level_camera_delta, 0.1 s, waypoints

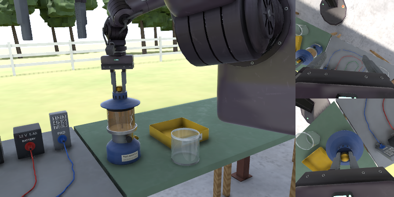R -111 177 857, -1 100 0, -100 -1 4, 23. L -183 -15 501, 0 100 0, -63 0 -78, 110. Base. Camera 452, -1 25 97, 100 4 0

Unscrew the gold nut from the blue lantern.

R501508501501481499490 L499501501 B500500500
